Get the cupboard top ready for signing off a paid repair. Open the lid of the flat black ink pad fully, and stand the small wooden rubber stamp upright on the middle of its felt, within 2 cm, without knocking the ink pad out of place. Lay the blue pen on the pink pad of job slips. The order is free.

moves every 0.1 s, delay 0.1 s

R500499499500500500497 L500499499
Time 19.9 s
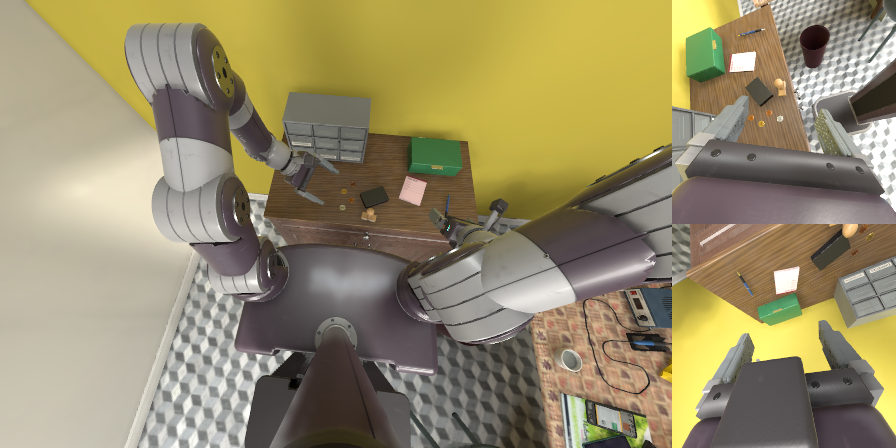C569 R584646310508573567404488525094e569536264 L498650337568573494457533416094e459544313

R499501501500498499500 L501501500500499500500
R497504504501494499495 L504504502499498500500
R495508508502490498500 L506507504498497500500
R494511511502487497494 L507507505498496500500
R492513513502484496500 L508509505498495499500
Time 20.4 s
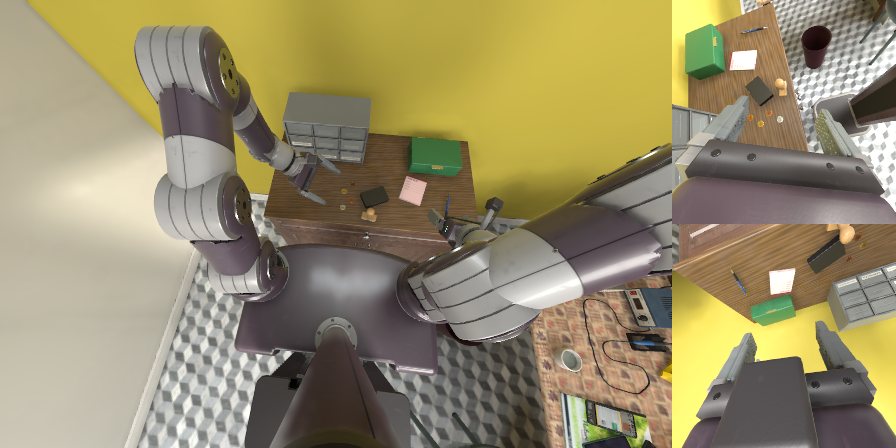C569 R584648312504572569402490517086e572538266 L500651338568573495459532415094e460545314

R491513513502482496494 L510511507498494499500
R491514513503482496500 L511513508497493499500
R491514513503482496494 L511513508497492500497
R490514513503482496500 L512514508497492500500
R491514512503482496494 L513515508497492499500
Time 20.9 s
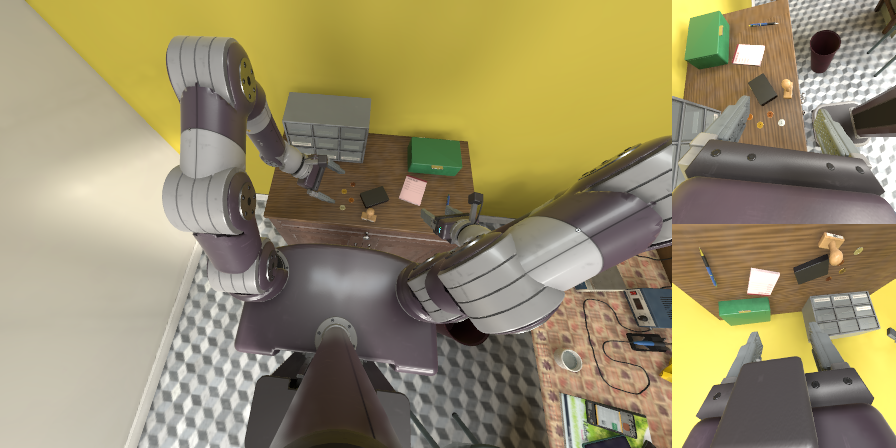C569 R578656319486570570402497482068e581547274 L505658342569572499470527409091e463551319

R491514512503482495500 L514516509497492499500
R491514513502482495494 L513516510497491499500
R491514513502482496500 L513516509497491500500
R491514512503482496495 L513515509497491500497
R491514511503482496500 L513515509497492499500
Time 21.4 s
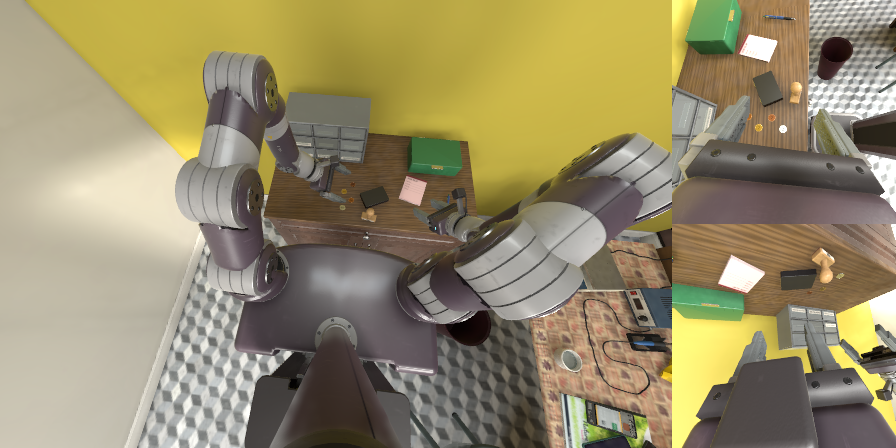C569 R574664326468568566413506451051e587555282 L513667347569572505485522404090e469559324

R491514511503482496494 L513516509497492499500
R491514511503482496500 L513515509497491499500
R491514511503482495494 L513515509496491499500
R491514511502483495500 L513515509496491499500
R491514511502483496494 L513516509497492499497
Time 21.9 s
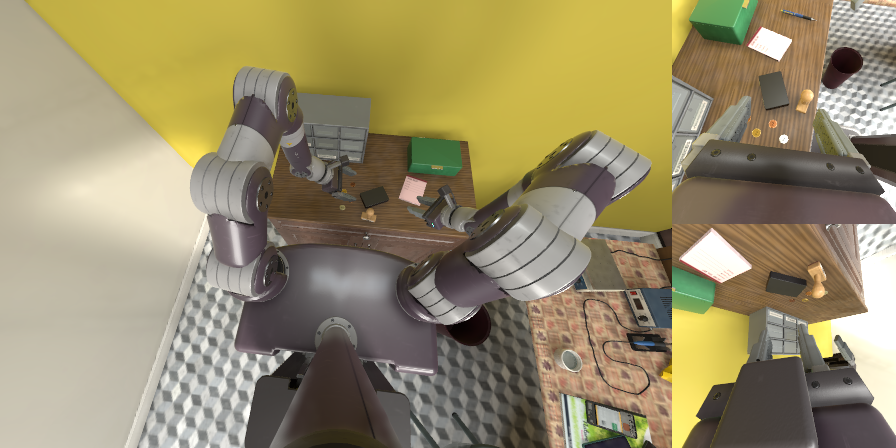C569 R570672332454568557432514428039e591564292 L519675352569571510499516401088e475567328

R492514511503482496500 L512516509497492500500
R492514511503482496494 L512516509497491500500
R491514511503482495500 L513515509497491499500
R491514510503482495494 L513515509497491499500
R492514510503482496500 L513516509497492499500
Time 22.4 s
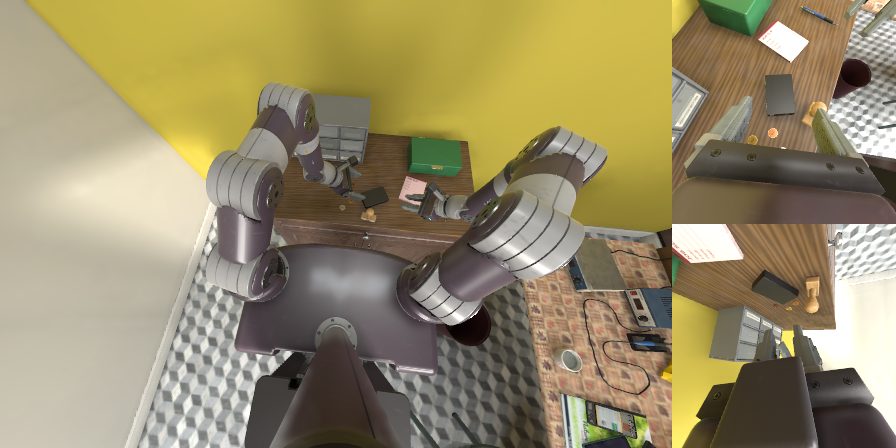C569 R565681339442570542463523410021e591572301 L527685358568571517515508402085e481576331

R492514510502483496494 L512516509497492499497
R492514511502483496500 L512517509497492500500
R493514511503482495495 L512517509496491500500
R493515510503482495500 L511517507497493499500
R492515510503482496496 L509517504499495499500
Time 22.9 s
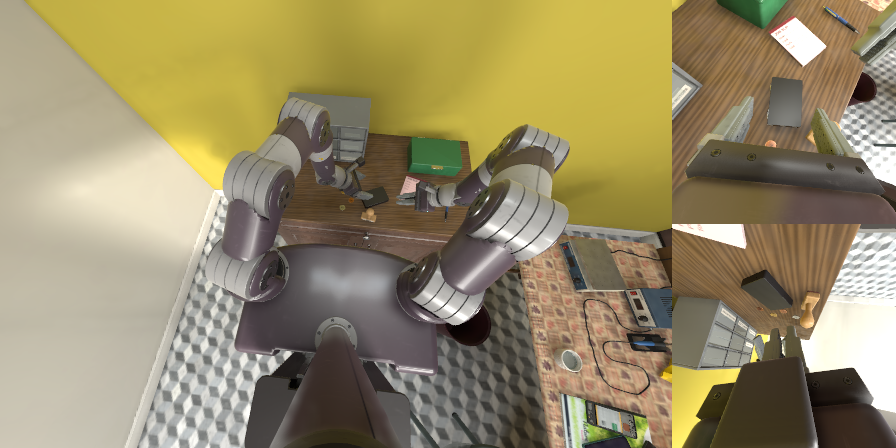C569 R561689345436573525496529404010e589580311 L535694363566572522530501405082e488585332

R492515511503482496500 L507518501500497500500
R492516511503482495495 L505518501499498500500
R492522509502485496500 L504515501
R490529507502488497500 L503512500500499500500
R490529505501492498500 L502509499
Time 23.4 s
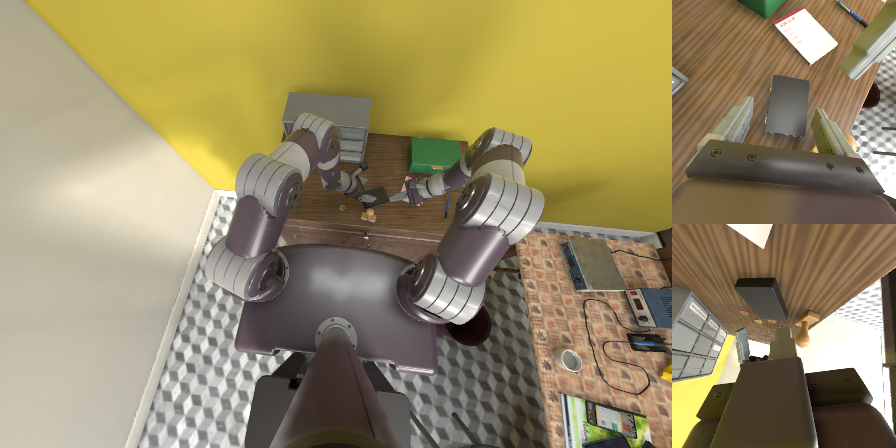C569 R558699350436576508527532409000e584590319 L538703364565572523534500406082e491595333

R492523502501496498500 L501509498
R495515499 L500506498
hold
R499500499
L499499499
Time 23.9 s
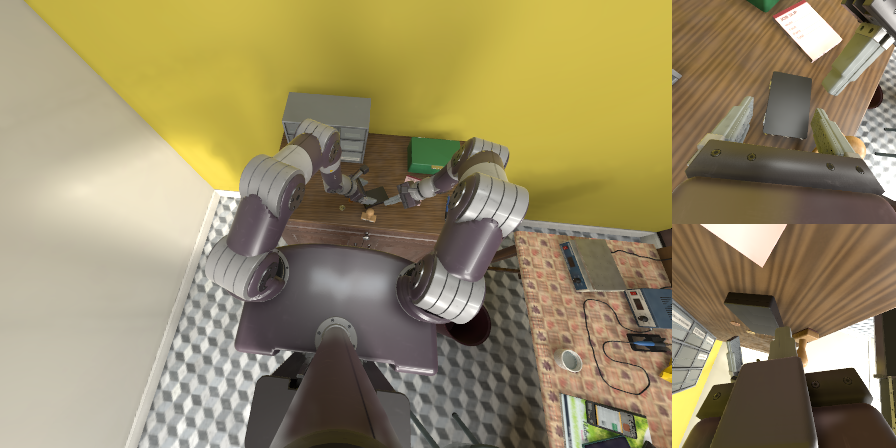C569 R555708351437578505533532411000e582600322 L539707364565572524534500406082e493598332

hold
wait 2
R499498499 L498498499
L498498498
hold
hold
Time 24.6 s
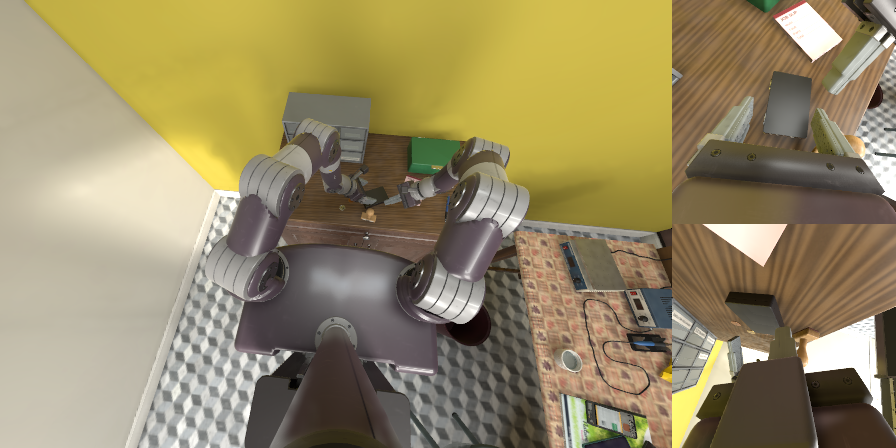C569 R555708352437578505532532411000e582600322 L539706364565572524534500406082e492598332

R498499499 L500499499
R496502499 L503502498
R493506499 L506504497
R493509499 L506507496
R494511499 L506508497
R495511498 L503509497
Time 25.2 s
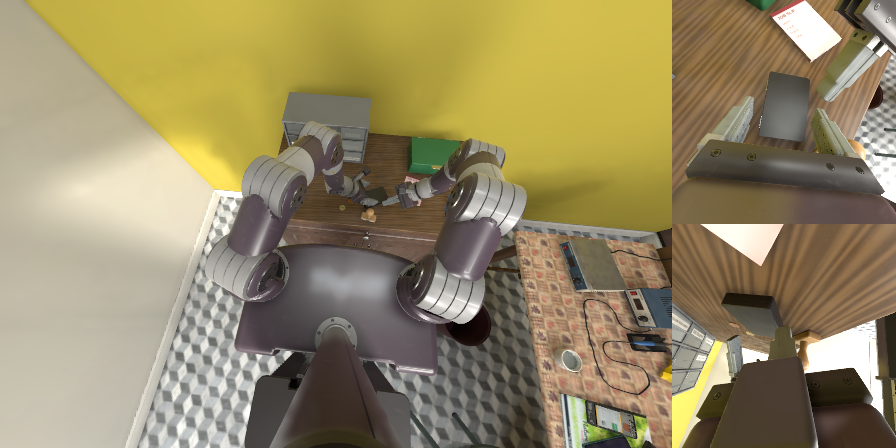C569 R553710352437578505533532411000e581602323 L541708363565572524534500406082e494600332

R497511499 L501508498
R499509499 L499506499
R500507499 L499505499
hold
R499500499
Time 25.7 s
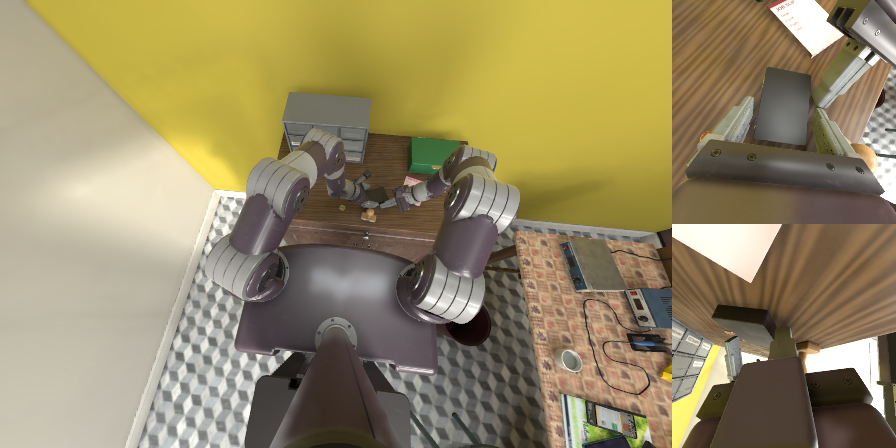C569 R552715351437577505533532411000e580607323 L542712363565572524534500406082e495604332

hold
hold
L499500499
L499500499500500500460
L499500499500500500460
L499499499500500499460
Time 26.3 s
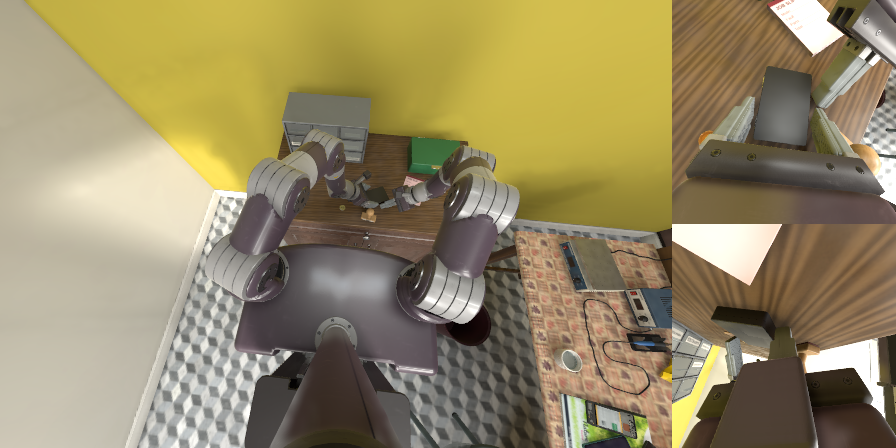C569 R552716351437578505532532411000e580607323 L542713363565572524534500406071e495605332

L499499499500500500490
L499499499500500500490
R498499502 L500499498500500500490
R497499505 L500499496
R497499506 L500499496
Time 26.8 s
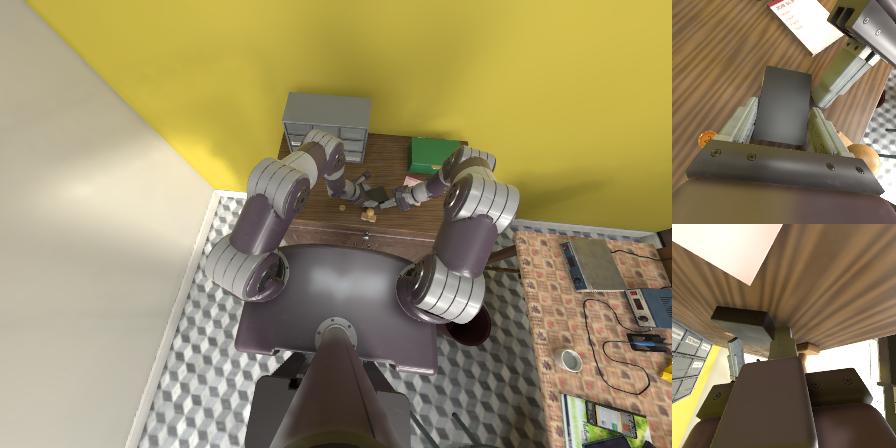C569 R552716352437578505532532411000e580608323 L542713363565572524534500406071e495605332

R497499505 L500499496
R498499504501500500500 L501498496496501498500
R498499503 L501497496493502497500
L501495496489502495500
R498499502 L500494497486502494500
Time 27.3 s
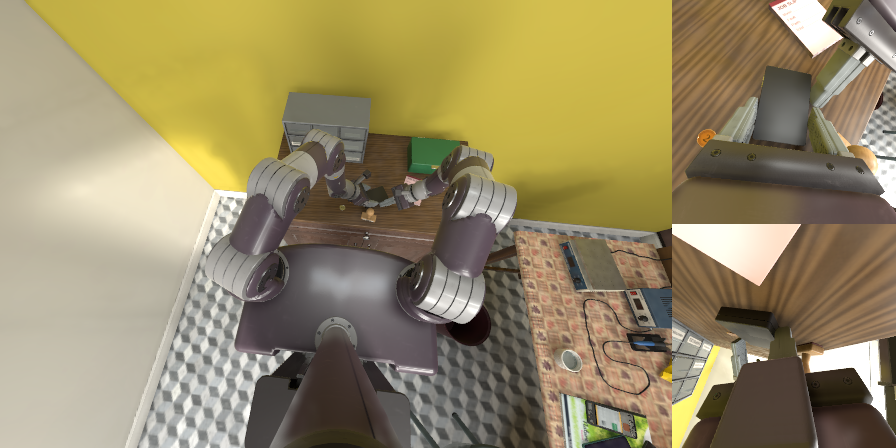C569 R552716353437578505533532411000e580608324 L542713363565572523536497407071e495605332

R499498498 L499495500484502494500
R500497494502500501500 L498495502484501493500
R500494494507500502500 L498495503483500493500
R499491495512500504500 L498494503484500494500
R498488500514500505500 L498495503485500495500
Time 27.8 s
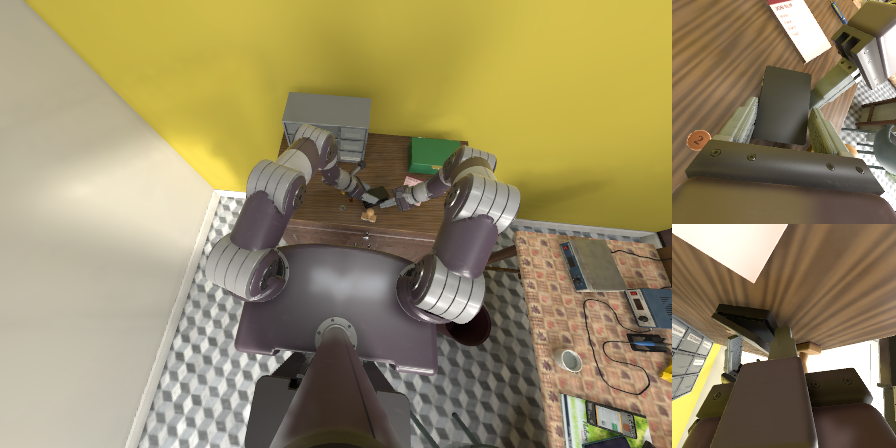C569 R552715352437577506532534412000e581607322 L542711363572569505533471410071e489607337

R496486505514500505500 L498496502487500495500
R495489509509500503500 L498497502491500496500
R494494509 L498498501495500498500
R495497507
R498498502
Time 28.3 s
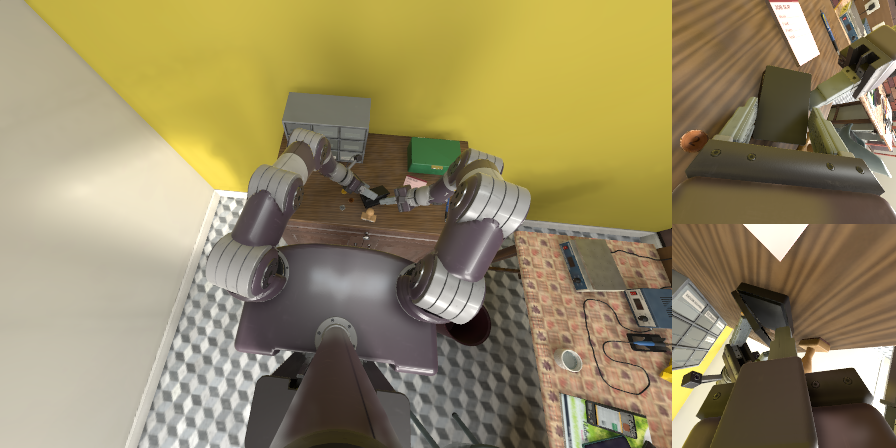C569 R550710355431570521529553420000e582605320 L541709365578562489529449419071e485612340

hold
hold
hold
hold
L499499499500500500515
hold
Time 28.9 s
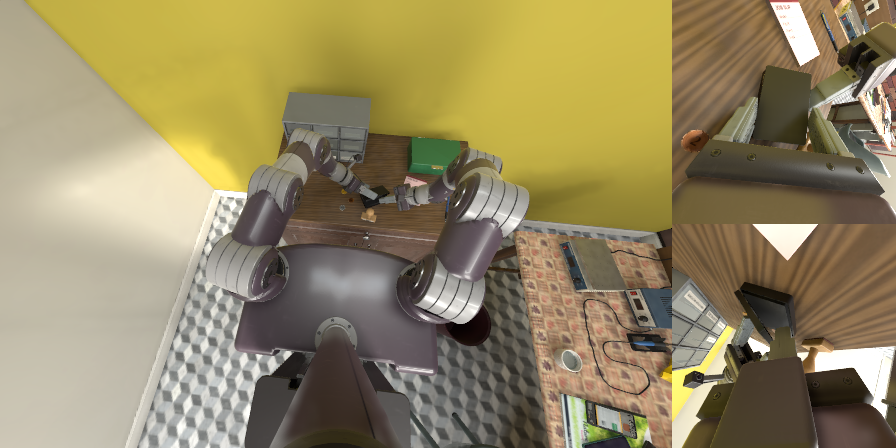C569 R550710355431570521529553420000e581605320 L541709365578562489529449419071e485612340

hold
hold
R499498500 L493497497
R498496501 L482495494
R498494501 L470494491501500500500
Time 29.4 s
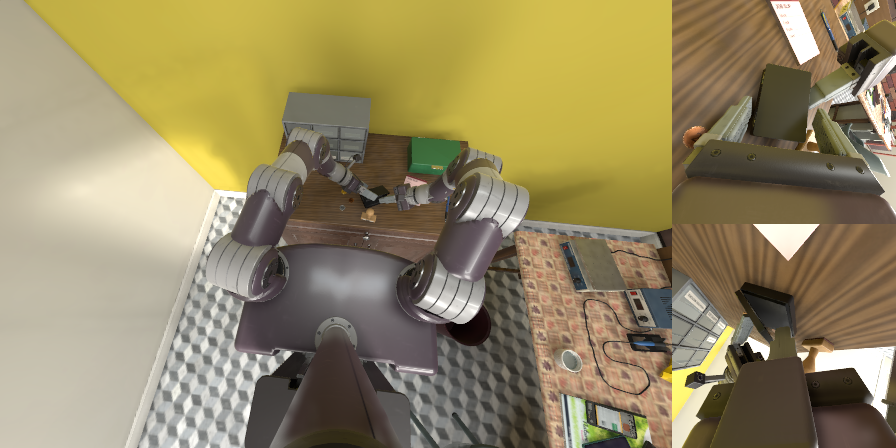C569 R550710355431570521529553420000e581605320 L539708365578562489529449419086e484612340

R498494501 L461495488504500501500
R498494502 L467498486508500502494
R498495501 L484502485512500504500
R499495502 L499504484515500505460
R499494503 L507505484517501506460
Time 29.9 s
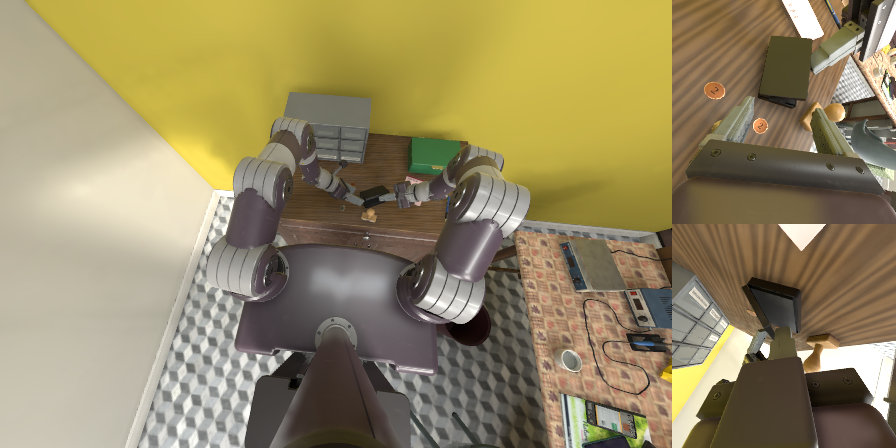C569 R550707357431570521529553420000e581603320 L527708359575566498532461413066e478604341

R498493505 L508505484517500507460
R497492505 L509504485517500507460
R496492506 L512505491514500505500
R496492507 L519508501
R497494506 L520509506
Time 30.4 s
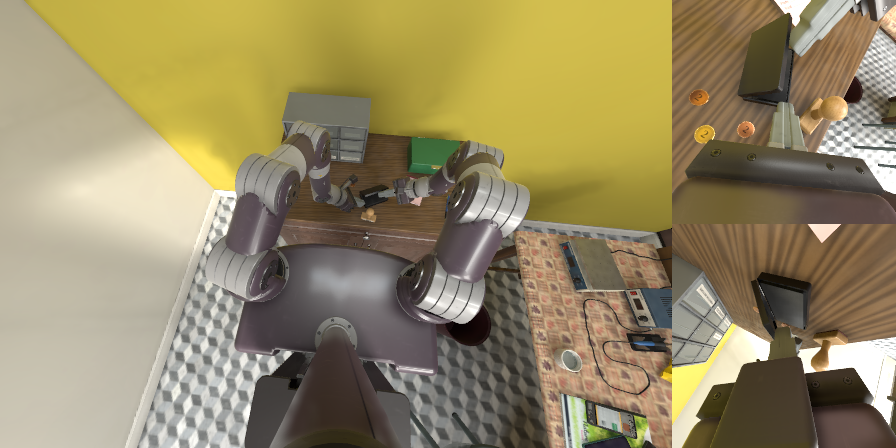C569 R548704360431570521529553420000e580601321 L532711353568571517534489407000e488601334

R498496504 L514508505
R497495506 L506505502500500500500
R495493511 L501502499
R492492518
R490493525
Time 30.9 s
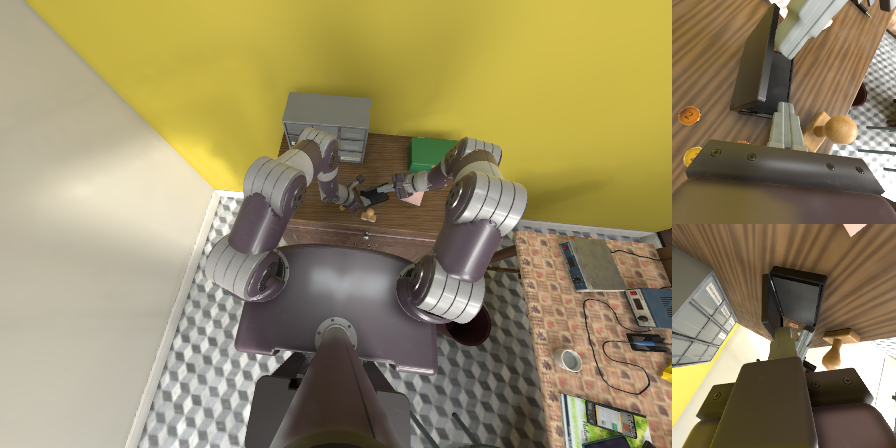C569 R547701365431570521529553420000e578600323 L538714355568571517534490406000e492605333

R489498528
R489505528
R490511524
R492516521
R493520517
